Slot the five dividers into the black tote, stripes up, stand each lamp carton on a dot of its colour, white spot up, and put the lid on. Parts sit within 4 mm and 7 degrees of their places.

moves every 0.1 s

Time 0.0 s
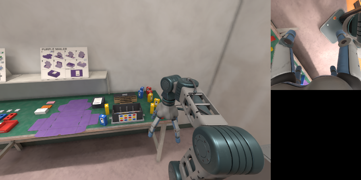C527 R537612359500600500415500448161t500407658i593500658m500593658r407500658e547556289 E469528

Rt500501500i499500500m500499500r501500500
R498501504t500512500i488500500m500488500r512500500e493501502
R494503509500499500500e480503505
R485506515500495500500t500511499i489500499m500489499r511500499e463504508
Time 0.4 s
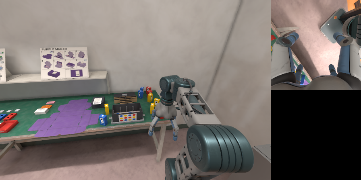C527 R535613361500600500415500447146t500418658i582500658m500582658r418500658e543556291 E469528

R475508518500491500500t500511499i490500499m500490499r510500499e460503512
R466508517500486499500t500512500i489500500m500489500r511500500e473501514
R456509510500478499500t500513500i488500500m500488500r512500500
R446512501501471500500t500513500i488500500m500488500r512500500
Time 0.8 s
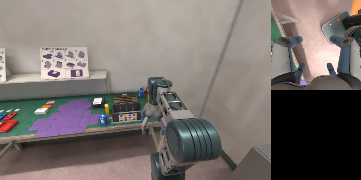C527 R520618367500600499432499427117t500433657i570500658m500569658r431500658e532557296 E469528

R441513491501468500500t500512500i488500500m500488500r512500500
R441512482500470500500t500512500i488500500m500488500r512500500
R443510476500473500500t500512500i488500500m500488500r512500500
R445509472500476500500t500512500i488500500m500488500r512500500
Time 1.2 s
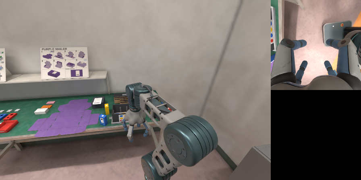C527 R495623359501600500468500405087t500449657i555500658m500555658r445500658e532558297 E469528

R446509469500479501500t500512500i488500500m500488500r512500500
R447508467500482501500t500512500i488500500m500488500r512500500
R449507466500485501500t500512500i488500500m500488500r512500500
R449507464499487501500t500512500i488500500m500487500r513500500
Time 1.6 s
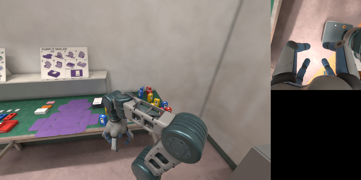C527 R473626345501600501493501400057t500465658i541500658m500541658r459500658e530559300 E469528

R450507463499489501500t500512500i487500500m500487500r513500500
R451507463499492501500t500510500i487500500m500487500r513500500
R454506463500494501500t500505500i488500500m500488500r512500500
R458505465500496501500t500503500i494500500m500494500r506500500
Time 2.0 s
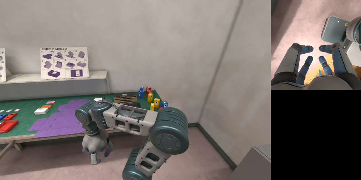C527 R453629329501600501505501400031t500476658i526500658m500526658r474500658e522558305 E469528

R465504471499498500500i498500499m500498499r502500499
R473503477t500506498i493500497m500493497r507500497
R482502485t500501500i498500500m500498500r502500500
R490501491
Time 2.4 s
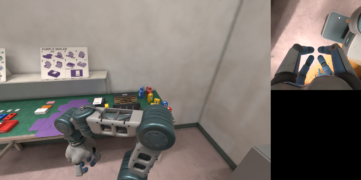C527 R443630321501600500506500400024t500479657i522500657m500522657r478500657e513556306 E469528

R495500496500499501500
hold
Rt500499500
hold
hold
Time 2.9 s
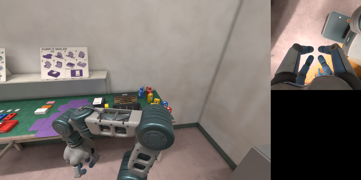C527 R442630320500600500507500400027t500477657i523500658m500523658r477500658e512556306 E469528

R500495500e500495498
R500487500e500487498
R500480500e500480500
R501475500e501478500
